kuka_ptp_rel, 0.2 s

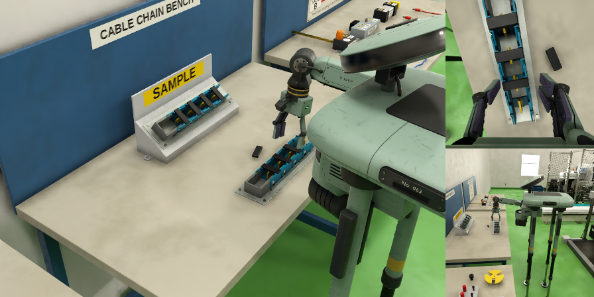R joints 99 102 -71 120 -63 97 -63, 539 -197 78, 0 14 -99, 100 -1 0, 73. Torso joints 601. Base. Camera -277 866 930, 60 -57 -56, -69 -72 0

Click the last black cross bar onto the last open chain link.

PTP_REL {A1 1.06, A2 -1.86, A3 0.06, A4 -1.62, A5 3.12, A6 -3.21, A7 6.98}
